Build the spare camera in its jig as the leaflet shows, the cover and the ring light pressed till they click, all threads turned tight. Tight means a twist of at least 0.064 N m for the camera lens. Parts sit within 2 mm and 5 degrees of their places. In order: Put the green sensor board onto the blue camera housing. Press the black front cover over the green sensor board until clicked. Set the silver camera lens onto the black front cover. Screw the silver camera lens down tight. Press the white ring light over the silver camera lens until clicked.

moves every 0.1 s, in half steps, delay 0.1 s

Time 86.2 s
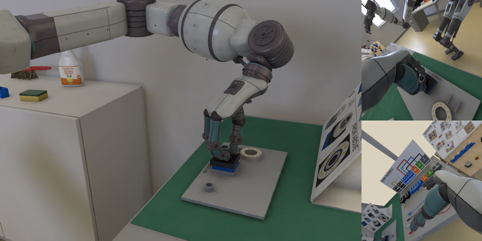C522 R431535270566536566556536425119t521486652i530630654m506630655e311599259 L525590419501600499587499550014t518461653i534425655m509428654e473523506

L498502503506550502500t503489497m500504499
hold
L500502503504508501500t505489498m500503499
hold
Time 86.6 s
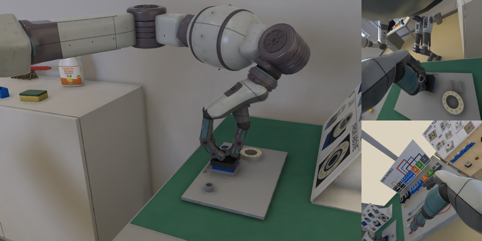C522 R431535270566536566556536425119t521486652i530630654m506630655e311599259 L525590419500600500599500512013t517461653i534426655m509429654e479529498

hold
hold
L501500506502498501500t504491498i498507498m500501500
L501498506502496501500t501497499i499502499
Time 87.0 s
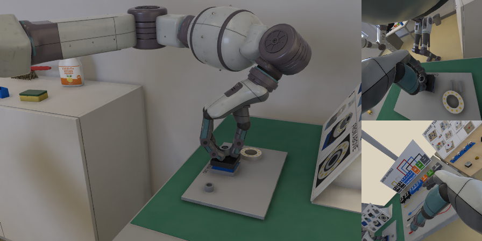C522 R431535270566536566556536425119t521486652i530630654m506630655e311599259 L525590419500600500599500511013t518461653i535426655m509429654e479530498

L502498504502488501500t500501500i500499500m500499500
L500500503501478498500
L500500503501454498500t500501500m500499500
L500498503500432500500i500499500m500499500
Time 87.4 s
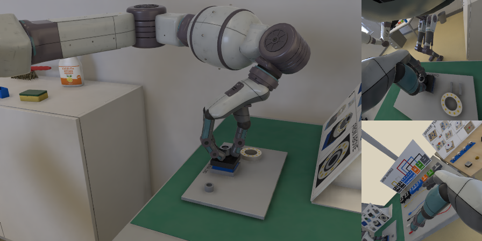C522 R431535270566536566556536425119t521486652i530630654m506630655e311599259 L525590419500600501598500522016t517463653i535425655m509428654e479529499

L500498503500410500500t501503500i500497500m500497500
L500498503498396499500t503506500i500491499m500491500e434436561
L500498503498390499500t504506500i499493499
L500496503497388498500t503503500i499496499
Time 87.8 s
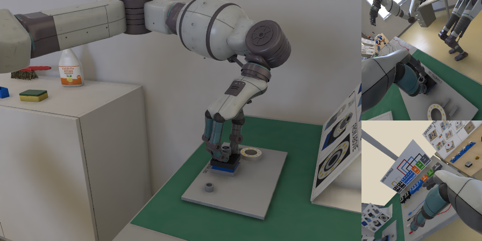C522 R431535270566536566556536425119t521486652i530630654m506630655e311599259 L525590419500600502559498580029t519468653i534418655m509420654e466516511

L500498503497388498500t502499500i499500500
L502498501497392498500t501497500
L500498503496406499500
L502498501496420499500i500501500
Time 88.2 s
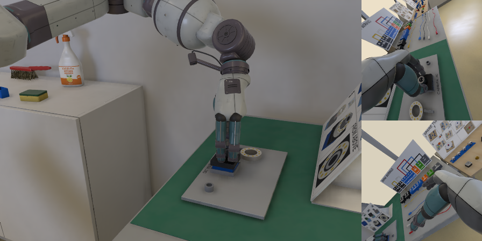C522 R431535270566536566556536425119t521486652i530630654m506630655e311599259 L525590419499600502492498600029t521467653i533418654m509418654e452500519

L500498503497428498500t500499500
L500498500498440496500e473412480
L498498499498454496500e482430477
L498498499498462499500e490446477
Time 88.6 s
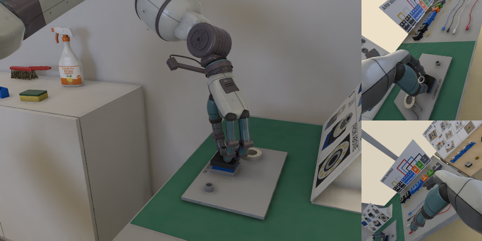C522 R431535270566536566556536425119t521486652i530630654m506630655e311599259 L525590419500600502455499589028t521466653i533418654m509418654e447486517

L500500503498464499500e494440468
L502498501498464499500e498428456
L500500500498464499500e503418440
L500498500501468498500e509406419
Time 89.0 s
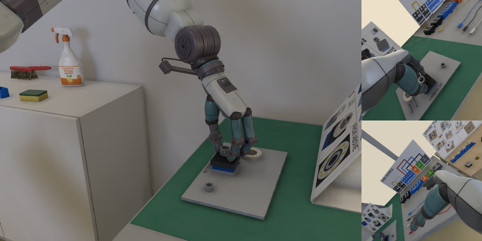C522 R431535271566536566556536425119t521486652i530630654m506630655e311599259 L526590420500600501434499575027t521466653i533418654m509418654e446474511

L498500499500474500500e512408408
L497500498500478500500
L497502498499478502500
L502500501498476499500e492544547
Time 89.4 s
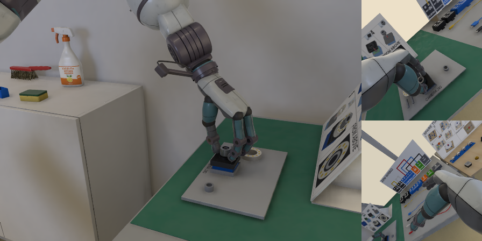C522 R431536270566536566556536425119t521486652i530630654m506630655e311599259 L525590419500600501420499561027t521466653i533418654m509418654e447460498

L502500504500476500500
L502500501501478498500
L500498497500478500500
L500500497500478500500
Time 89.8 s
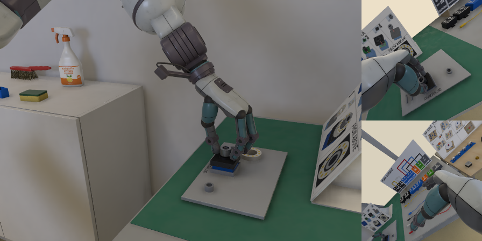C522 R431535270566536566556536425119t521486652i530630654m506630655e311599259 L526590419500600501412500547027t521466653i533418654m509418654e446468506

L500500500500472500500
L500502500500448500500
L500500500501420498500
L498502499503402500500
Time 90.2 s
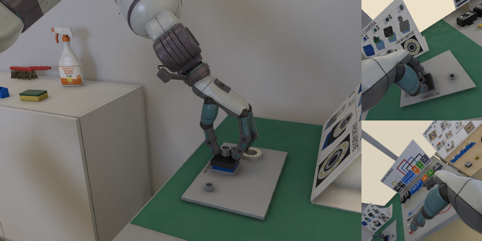C522 R431535270566536566556536425119t521486652i530630654m506630655e311599259 L525590420499600500403500522027t521466653i533418654m509418654e447473509

L500502500503394500500
L500502500502392501500
L500502500503392500500
L497502500504404501500e586592459
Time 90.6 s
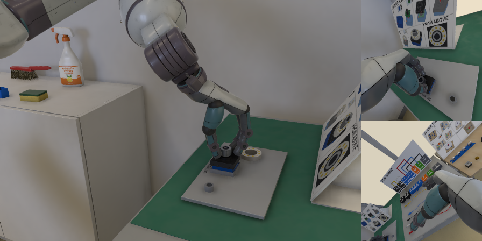C522 R431535270566536566556536425119t521486652i530630654m506630655e311599259 L526589420501600499417500444027t521466653i533418654m509418654e464491505

L497504500503424502500
L499502502503454502500
hold
hold
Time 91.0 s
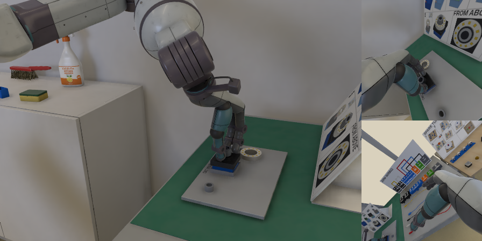C522 R431535270566536566556536425119t521486652i530630654m506630655e311599259 L526590420501600500442500418027t521466653i533418654m509418654e472502501

hold
L498502499502500501500
hold
hold
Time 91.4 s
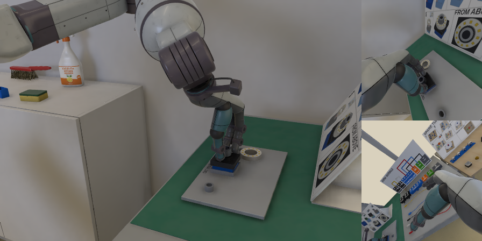C522 R431535270566536566556536425119t521486652i530630654m506630655e311599259 L525590420500600501442501418027t521466653i533418654m509418654e473503500

Lt500498500i500502500m500503500
Lt500496500i500504500m500505500
Lt500496500i500504500
Lt500496500i500504500m500505500
Lt500499500i500504500m500505500
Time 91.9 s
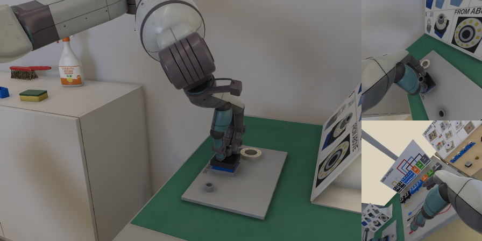C522 R431535270566536566556536425119t521486652i530630654m506630655e311599259 L525590420500600501442501418021t521463653i533422654m509422654e473503500

Lt500501500i500505500m500505500
Lt500498500i500501500m500501500
Lt501490498i500502499m500502499
Lt502484496i499504498m499504497
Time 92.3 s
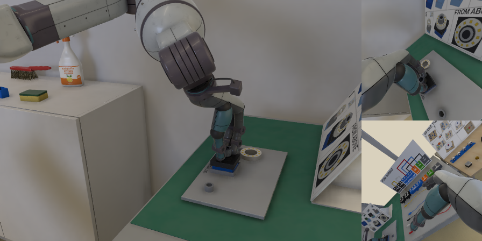C522 R431535270566536566556536425119t521486652i530630654m506630655e311599259 L525590420500600501442501418018t521464653i534425655m509426655e473503500

Lt501484495i499506498m499506497
L502502501500506500500t501485496i499508498m499508497
L502504501500520500500
L503506500500542500500m500508497
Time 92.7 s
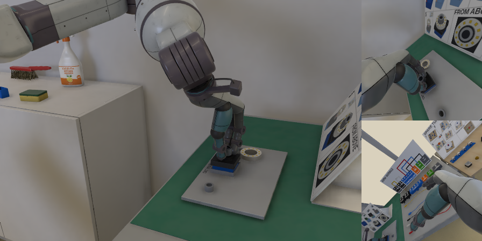C522 R431535270566536566556536425119t521486652i530630654m506630655e311599259 L525590420500600501441501419015t521460653i534424654m509425654e473503500

L501506498500574500500t502485496
L501504498497600500500
L501504498497612500500
L501504498497612500500
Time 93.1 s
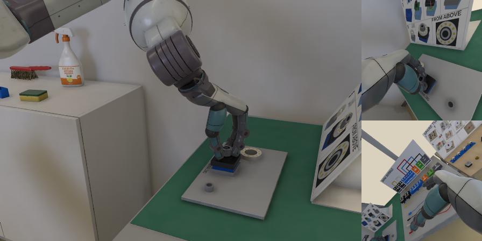C522 R431535270566536566556536425119t521486652i530630654m506630655e311599259 L525590420500600502412501452015t523461653i534425655m508426654e463488504

L502504497497610500500
L502504494497600500500t496486496i498509497m501503499
L500504493496574499500
L500504493496548499500t494487496m501498500
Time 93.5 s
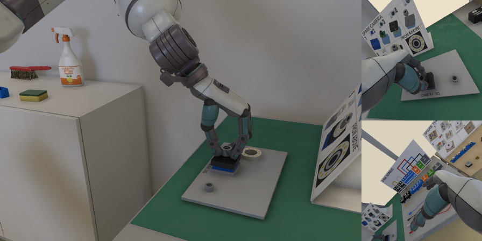C522 R431535271566536566556536425119t521486652i530630654m506630655e311599259 L525590421500600502403499524012t526459653i535422655m508432653e449473508

L502504491497534500500
L500506493499532502500t493487496m501495502
L500506493499532502500
L498506493499532502500e512450444
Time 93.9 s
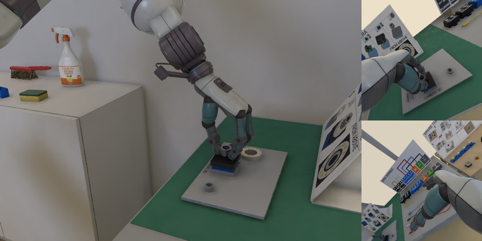C522 R431535271566536566556536425119t521486652i530630654m506630655e311599259 L525590420500600502413499550011t526459653i535422655m508434651e446465503

L502506494498530499500
L506504495497524498500
L504506495497522500500t494488496m501493503e533418357
L500506493500520503500
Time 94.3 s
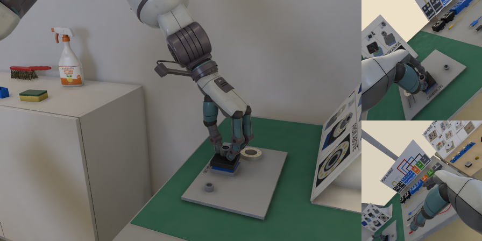C522 R431535271566536566556536425119t521486652i530630654m506630655e311599259 L526590420502600501426501567010t524458653i535421655m508434651e450448480

L498508493500520503500i497514496m501493503
L499508494499520502500e518490456
L498508496499520502500i497512496e516500472
L499508494499520502500e516502479
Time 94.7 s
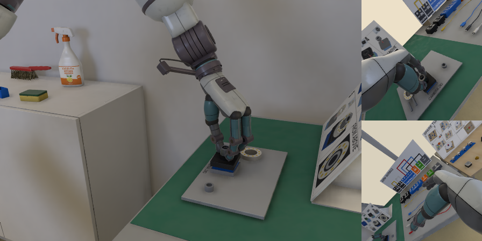C522 R431535270566536566556536425119t521486652i530630654m506630655e311599259 L526590420501600501434500576009t522458653i535421655m508435651e452444469

L498506493499518502500e514504485
L498508493499518502500
L498508493499518502500
L498508493499520502500
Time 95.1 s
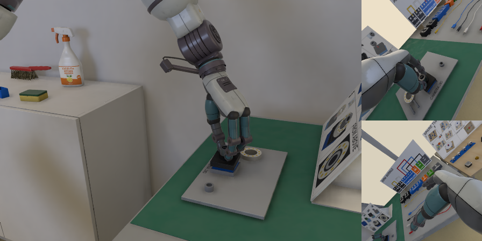C522 R431535270566536566556536425119t521486652i530630654m506630655e311599259 L526590420501600501444499583009t522457652i535420655m508436650e454443465

L498508493499524502500
L498508493499552502500
L498510493499586502500
L496510495499608502500
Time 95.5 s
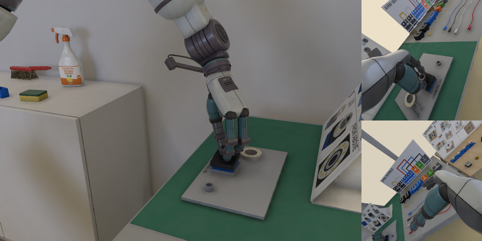C522 R431535271566536566556536425119t521486652i530630654m506630655e311599259 L526589420501600501462499592008t522456652i535419655m508436650e457443459

L495510496499612504500t496490497i497517495m502490505
L496508499500612503500e561548463
L496508499502612504500t501490497i497514496e558546456
L496508499502610504500e552542454
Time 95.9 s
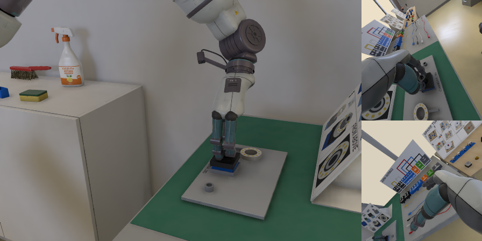C522 R431535270566536566556536425119t521486652i530630654m506630655e311599259 L526590419502600501535499594009t517457652i535422655m508434651e468451452

L496506499502606504500t504488497i497514496e544540465
L496508502502596504500e533540503
L496508502502582504500e525544539
L499508504502564501500t505487496i497513495e519536534
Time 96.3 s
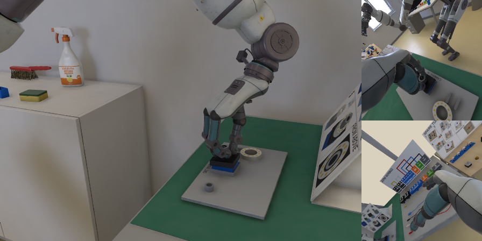C522 R431536270566536566556536425119t521486652i530630654m506630655e311599259 L525590419501600500588499547009t517458652i534424655m508434651e475458447

L498508506502550501500
L498508503502530501500i498512495m501491504
L498508503
L499508504
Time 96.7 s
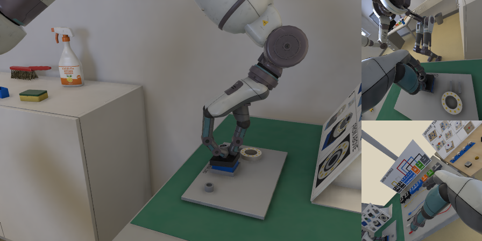C522 R431535270566536566556536425119t521486652i530630654m506630655e311599259 L525590419501600500599499513009t519458652i534422655m508435651e478462451

Li497515495m501491505
hold
Lt502492498i499509497m501495503
L499504504t500499500i500502500m500499501e503506510
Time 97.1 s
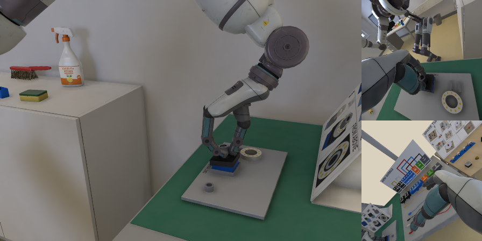C522 R431535270566536566556536425119t521486652i530630654m506630655e311599259 L525590419500600500599500512009t519458652i533421655m508435651e478462451

L499502504502496501500t500501500i501500500m500499500e501512526
L499504504502488501500i500499500e499516537
L499504504500472500500m500498500
L500504503500448500500t501501500i500499500m500497501
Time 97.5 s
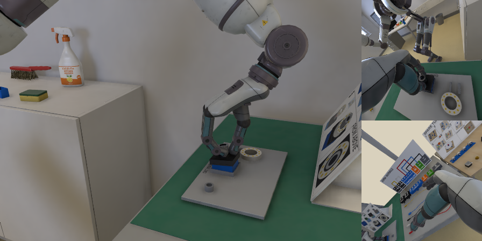C522 R431535270566536566556536425119t521486652i530630654m506630655e311599259 L525589419500600501598500521012t518460652i534420655m508435650e477464457

L500504500500434500500t501504500i500496500m500493501
L500506500500442500500t503507501m501486503
L502504501500452500500t504507501i500499500m501483504
L502504501500450500500t502503501m501484504
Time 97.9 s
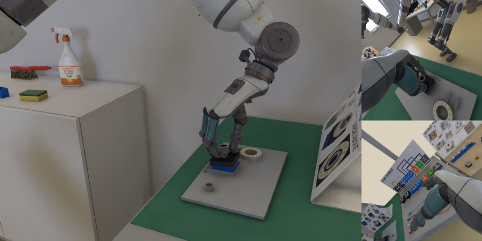C522 R431535270566536566556536425119t521486652i530630654m506630655e311599259 L525590420500600501585500553024t520465653i534417655m509425652e475463461

L501500498498452499500m500494502
L500500500498470499500t500499500i499501499m500501500
Lm500504500
L501500498500498500500
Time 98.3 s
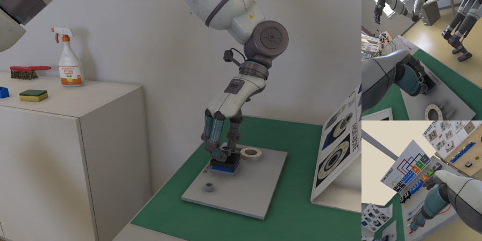C522 R431535270566536566556536425119t521486652i530630654m506630655e311599259 L525590420500600501569499573028t521466653i533419654m509417654e472461465

L501502498
Lt500499500m500501500
Lt500496500i500503500m500504500
Li500504500m500505500
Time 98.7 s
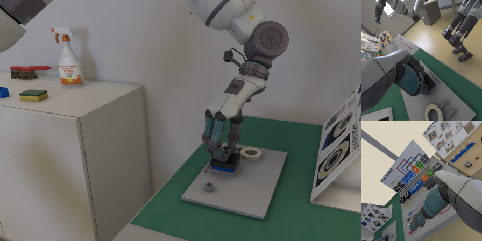C522 R431535270566536566556536425119t521486652i530630654m506630655e311599259 L525590420500600501568499573027t521466653i533419654m509418655e472461465

Lt500495500m500505500
Lt500496500i500504500m500505500
Lt500501500i500504500m500505500
Lm500500499
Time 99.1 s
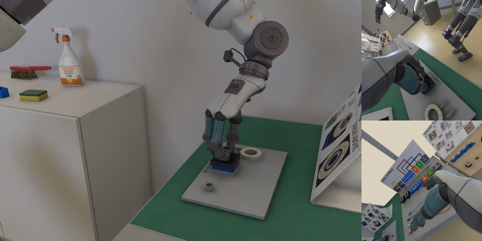C522 R431535270566536566556536425119t521486652i530630654m506630655e311599259 L525590420500600501568499573018t522462654i533423654m509423655e472461465

Li500504500
Li500504500m500499499
L500500500t500497499i500499500m500501500
Lt500493498i500501499m500503499
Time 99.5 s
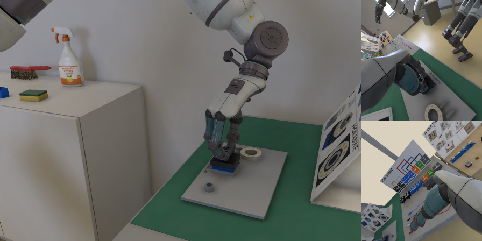C522 R431535270566536566556536425119t521486652i530630654m506630655e311599259 L525590420500600501568499573019t521464653i534427655m509423654e472461465

Lt501491498m500504499
Li499503499
L500502500500512500500t501492499i499504499m499505499
L500506500500528500500t501491498i499505499m499506498
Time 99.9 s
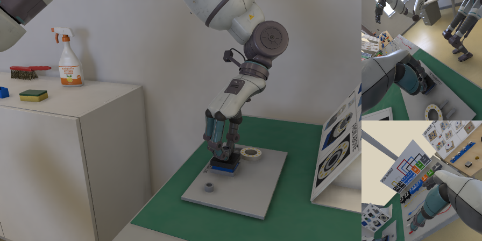C522 R431535270566536566556536425119t521486652i530630654m506630655e311599259 L525590420500600501569499573016t522461653i533426654m509424654e472461465

L500506500500542500500
L500506500500548500500t500489497e520512473
L499506502502556501500t499487497i499505498m500506498
L498504503502564501500t497486496i499507498
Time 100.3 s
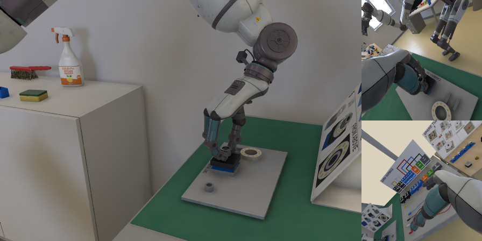C522 R431535270566536566556536425119t521486652i530630654m506630655e311599259 L525590419500600500586500550015t524461653i533426655m508425654e474463463

L499504502502562501500m500506497
L500504500502550501500i499505498
L498504499502530501500t495487496m501507497
L497504500502514501500
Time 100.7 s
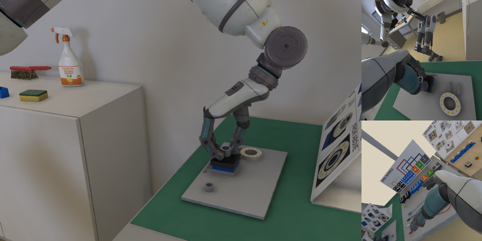C522 R431535270566536566556536425119t521486652i530630654m506630655e311599259 L525590420500600500599500515013t526460653i533428654m508425654e478465457

hold
Lt493488496
hold
L498502499t496493498i500502499m500504498
L498500499t500499500i500501500m500501500
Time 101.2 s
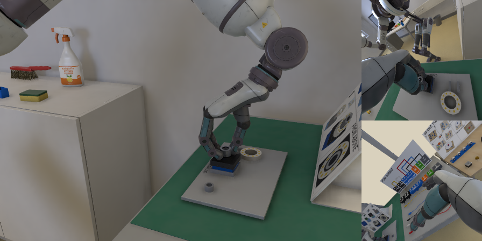C522 R431535270566536566556536425119t521486652i530630654m506630655e311599259 L525590420500600501599500512013t525460653i533429653m509425654e478465456

L498498499500496500500t501500500i500499500m500499500
L498498499500488500500t500501500i500499500
L501500498500472500500i500498500m500499500
L501500498500448500500t499501500i500498500m500499500
L500500500498436499500t499503500i500496500m500496500
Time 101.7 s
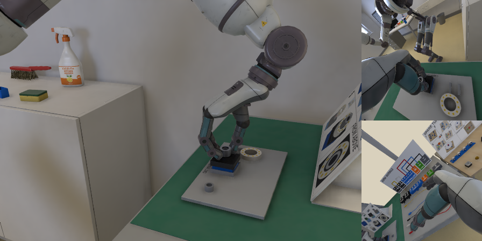C522 R431535270566536566556536425119t521486652i530630654m506630655e311599259 L525590420500600501598500521017t526462653i533427653m509423655e478465457

L500500500498444499500t499504499i500496500e481486526
L500500500498454499500
L501500498500452500500t499501500i500497501m500498500
L500500500500452500500t498500501i500497501
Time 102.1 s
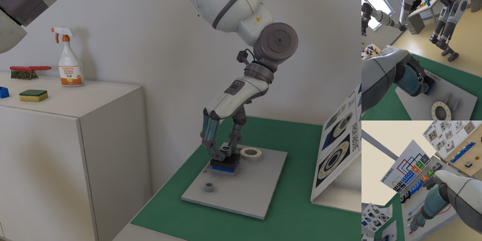C522 R431535270566536566556536425119t521486652i530630654m506630655e311599259 L525590419500600501580499560025t525466652i533423654m509419655e473462463

L499500502500470500500t497499501i500497501
Li500497500
Lt498500500
hold
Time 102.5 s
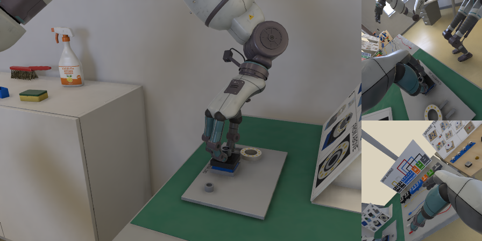C522 R431535270566536566556536425119t521486652i530630654m506630655e311599260 L525590420500600501568499573027t522466653i533419655m509418655e472461465

Lt499498500i501500500m500501500
Lt500495500i501504500m500505500
Lt500495500
Lt500495500i500504500m500506500
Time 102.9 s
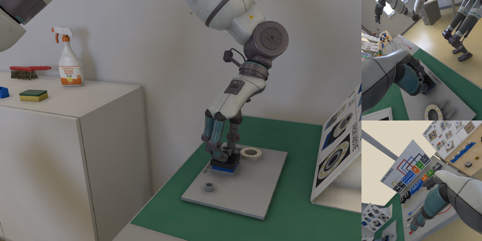C522 R431535270566536566556536425119t521486652i530630654m506630655e311599259 L525590419500600501568499573024t521464653i534419654m509419655e472461465

Lt500500499i500504501m500506500
Li500504500m500500499
Li500505500
Li500506500m500499499
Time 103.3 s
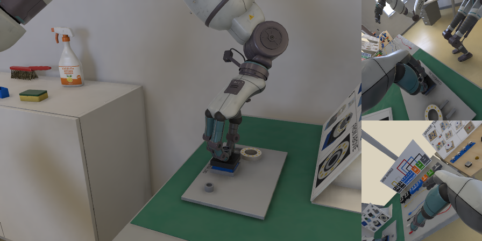C522 R431535270566536566556536425119t521486652i530630654m506630655e311599259 L525590419500600501568499573019t522463653i534425655m509424655e472461465

Lt500501500i500505500
Lt500499500i499501499
Lt500494499i499502498m500502499
Lt501490498i499503499m500503499
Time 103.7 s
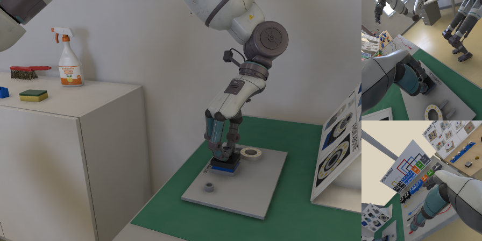C522 R431535270566536566556536425119t521486652i530630654m506630655e311599259 L525590419500600501568499573018t521464653i534429655m509423654e472461465

Lt501493498i499502499
L500502500500512500500t501494499i499503499
L500504500500528500500t501493498i499504498m499504498
L500504500500542500500t501492498m499505498
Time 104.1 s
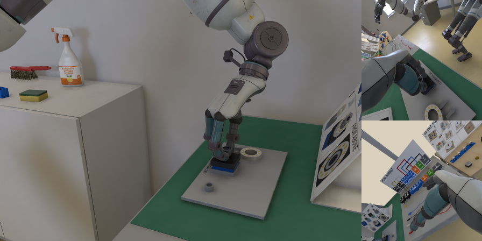C522 R431535270566536566556536425119t521486652i530630654m506630655e311599259 L525590420500600501570499571016t522461652i533428654m509423654e472461465

L500504500500548500500t500491498i499505499
L500502500500556500500t499489498i499506499
L500502500502564501500t498488497i499507498m500504499
L500502500502560501500t498488496m500505498e519508464
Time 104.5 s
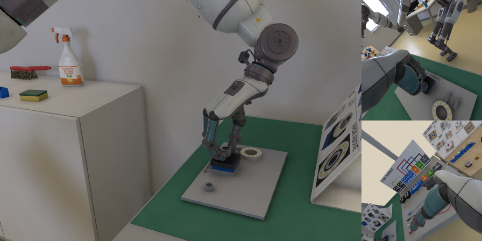C522 R431535270566536566556536425119t521486652i530630654m506630655e311599259 L525590420501600500589499546014t524461653i533429655m508424653e475464462

L498504499502550501500t497488496
L498504499500530500500t495488496
L498502499500514500500
hold
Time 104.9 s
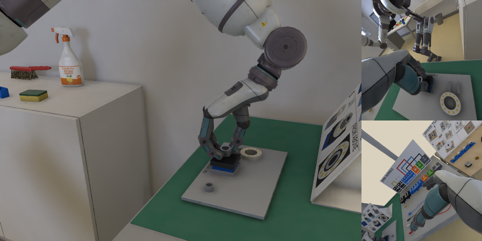C522 R431535270566536566556536425119t521486652i530630654m506630655e311599259 L525590420500600501599500513012t526460652i533431654m508424654e478465457

L500504497
Lt494489497i499503499m500506498
L500502497t496494498i500502499m500504498
L500500497t499499500i500501500m500501500
